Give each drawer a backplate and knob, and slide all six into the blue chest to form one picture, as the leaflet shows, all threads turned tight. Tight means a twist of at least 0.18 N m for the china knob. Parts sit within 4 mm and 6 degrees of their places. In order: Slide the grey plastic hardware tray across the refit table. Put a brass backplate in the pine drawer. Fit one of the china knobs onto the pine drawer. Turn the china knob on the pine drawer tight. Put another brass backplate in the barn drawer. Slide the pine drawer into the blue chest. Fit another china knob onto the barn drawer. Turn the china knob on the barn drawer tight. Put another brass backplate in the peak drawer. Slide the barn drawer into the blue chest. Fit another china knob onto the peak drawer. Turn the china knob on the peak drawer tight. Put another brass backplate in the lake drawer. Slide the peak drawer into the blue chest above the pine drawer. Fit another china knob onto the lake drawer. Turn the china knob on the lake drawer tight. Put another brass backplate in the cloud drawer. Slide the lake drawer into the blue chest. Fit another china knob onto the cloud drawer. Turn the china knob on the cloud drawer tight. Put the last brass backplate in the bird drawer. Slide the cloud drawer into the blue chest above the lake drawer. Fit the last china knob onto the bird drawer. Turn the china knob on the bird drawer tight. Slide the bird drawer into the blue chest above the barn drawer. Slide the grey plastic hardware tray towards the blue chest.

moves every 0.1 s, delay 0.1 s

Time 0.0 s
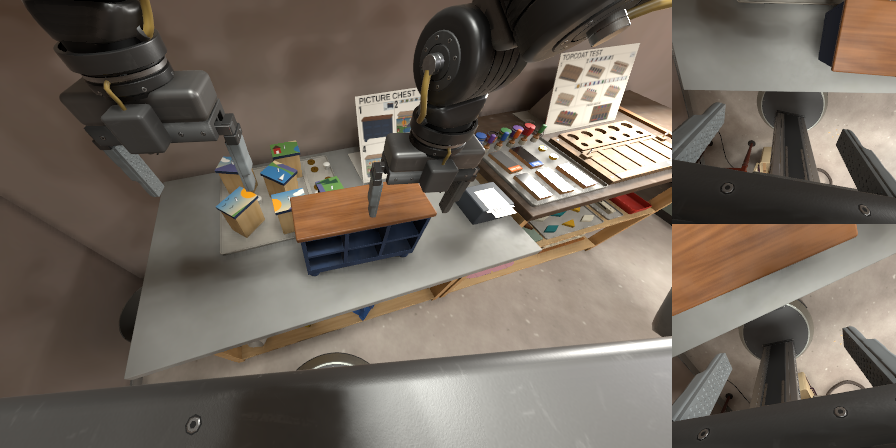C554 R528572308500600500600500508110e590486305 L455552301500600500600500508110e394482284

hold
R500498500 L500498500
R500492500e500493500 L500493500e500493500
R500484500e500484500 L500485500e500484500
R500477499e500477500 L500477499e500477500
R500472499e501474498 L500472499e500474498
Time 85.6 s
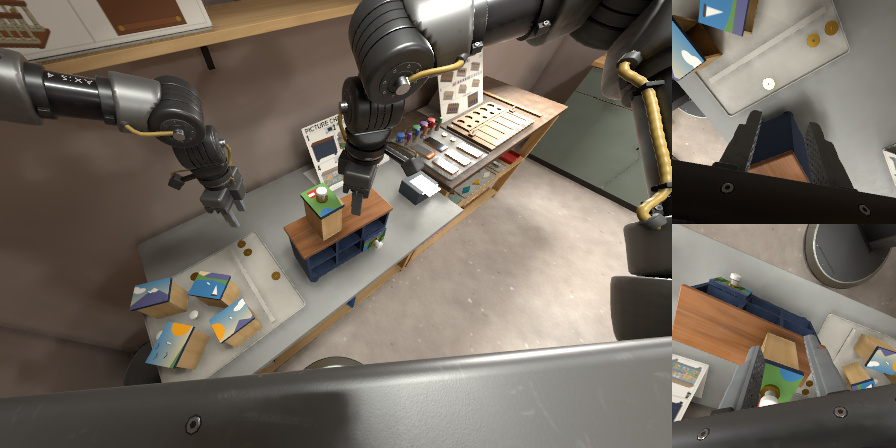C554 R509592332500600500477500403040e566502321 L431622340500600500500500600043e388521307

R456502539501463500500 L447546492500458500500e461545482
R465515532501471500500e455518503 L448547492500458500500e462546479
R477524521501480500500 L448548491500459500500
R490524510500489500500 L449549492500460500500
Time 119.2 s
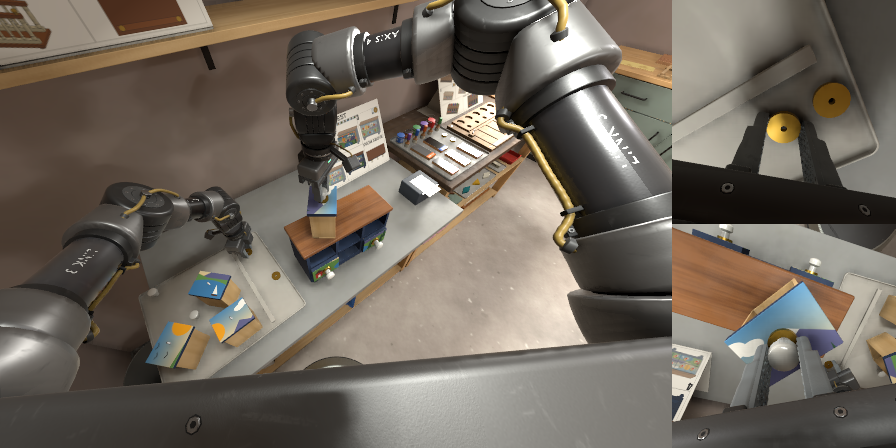C554 R489606349500600501454501411026e543516325 L413694356500600500508500600031e405581312

R500503500500560500500e501506502 L499473495500488500500
R499503500500563501500e500503501 L497462488500479499500
R499503500500563500500e500501500 L495452479500468499500
R499503500500563500500e500501500 L493447472500459499500
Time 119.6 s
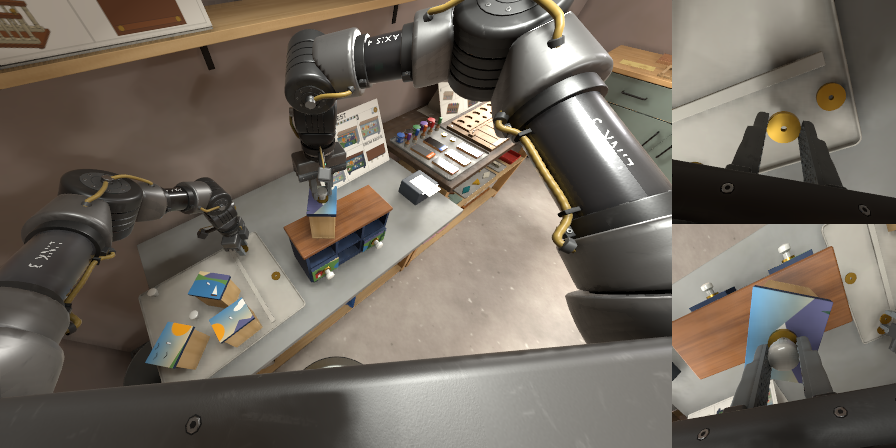C554 R489606349500600501404500471026e543518326 L412683353500600501487499599031e397573311

R499503500500563501500e501502501 L492448466499452500500
R499503500500563501500e501502501 L491450462499448500500
R499503500500563501500e501503501 L491455457499446500500
R499503500500563501500e500500500 L490460452499446499500
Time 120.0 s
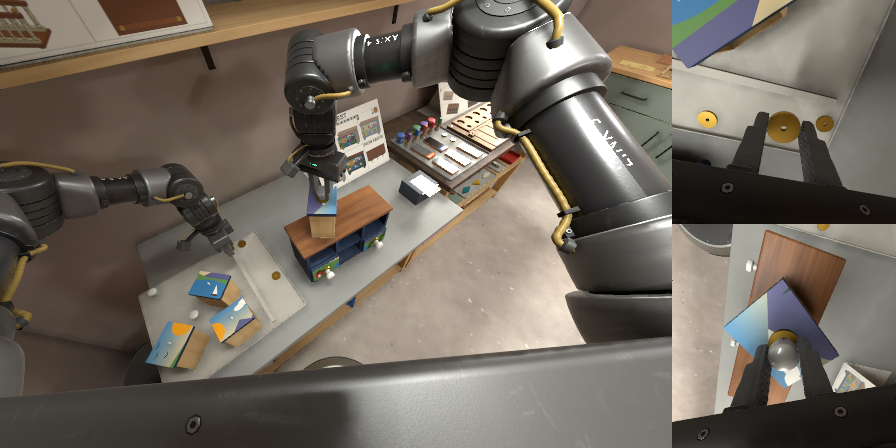C554 R489607349501600500415500552026e543518326 L409663340500600501430499571031e377561303

R499503500500563501500e501502501 L488471446499449499500
R499503500500563501500e501504502 L487482444499454499500
R499503500500562501500e501502501 L489500451498463500500
R499503500500563501500e501502501 L492514462498472500500
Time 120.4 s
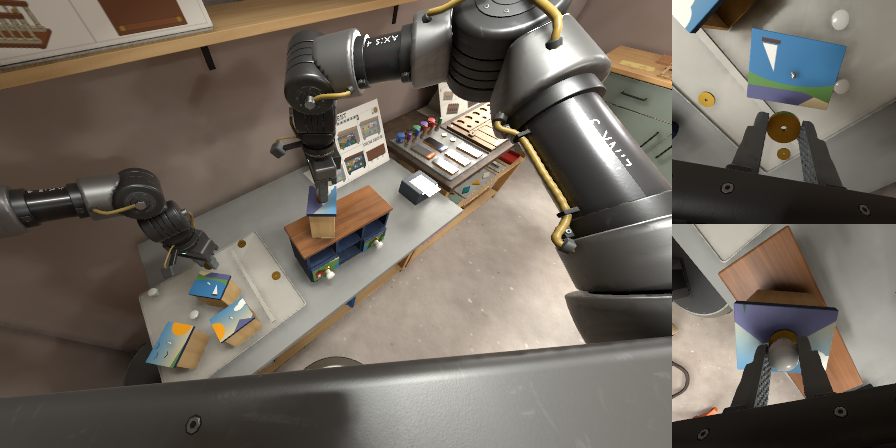C554 R489607349500600500481500598026e543518326 L405652319500600501401500514031e362557289

R499503500500563500500e500500500 L495520478499483500500
R500503501500563500500e500503501 L498518491500492500500
R500503501500562500500e500501500 L500511498
R500503501500560500500
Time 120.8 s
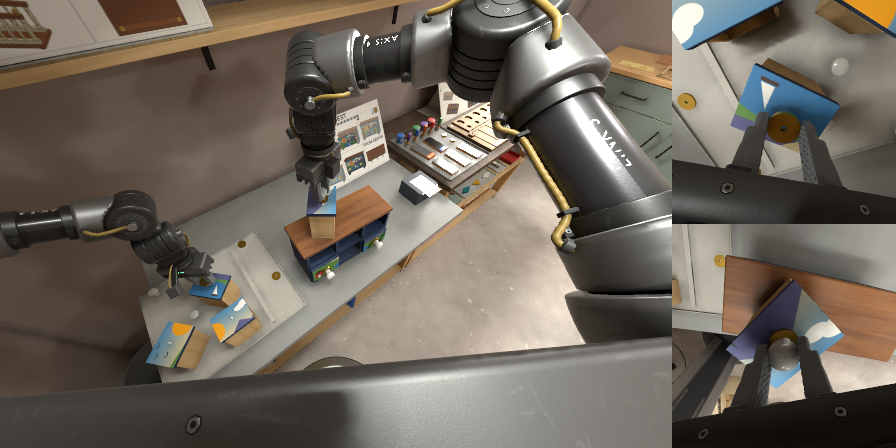C554 R489607349500600500561500579026e543518326 L403659312500600500400500493031e358561283

R500503501500550500500 L500501500
R500503501500536500500
R500503501500520501500
hold
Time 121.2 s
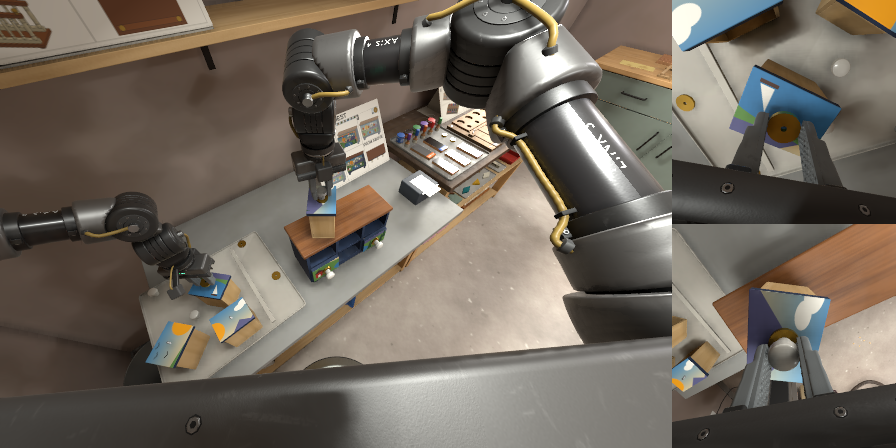C554 R489606349500600500595500531026e544521327 L403659311500600500400500493031e358561283

hold
hold
R500500501 L499501502
R500498501500499500500 L499502503
R500498501500491500500e499493498 L500503503
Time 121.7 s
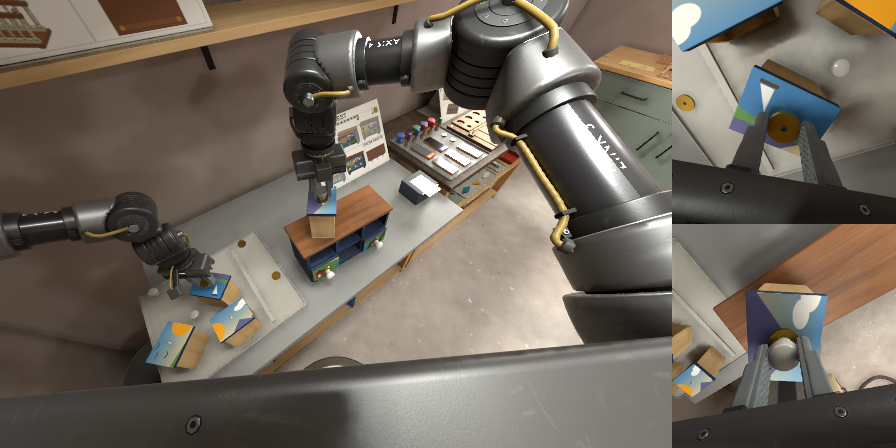C554 R489607349500600500596500527026e544521327 L403659312500600500400500493031e358561283

R500497500500479500500 L501503501
R501498499500462500500 L501504499
R501498498500449500500 L500505499
R501499500500442500500e496486494 L500508499
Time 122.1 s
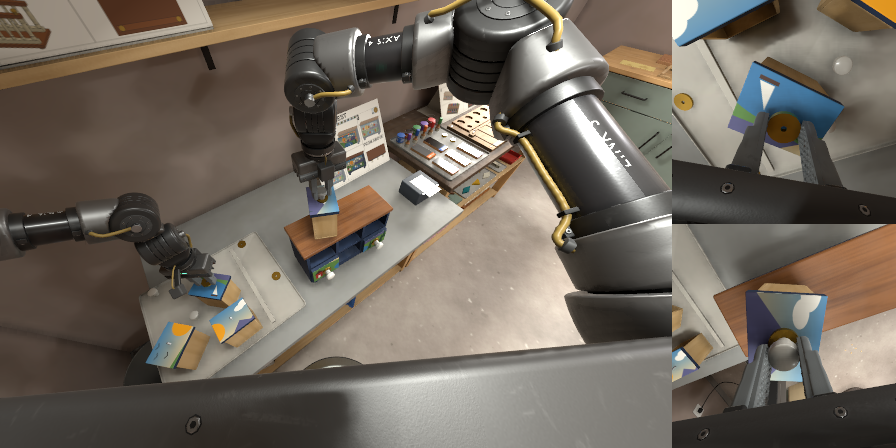C554 R489606348500600500586500552026e544519326 L403661312500600500400500493031e358562283

R500499501500440500500 L500511499
R499499501501440500500 L500511499
R499499500501440500500e494485493
R500500501500440499500 L500506500
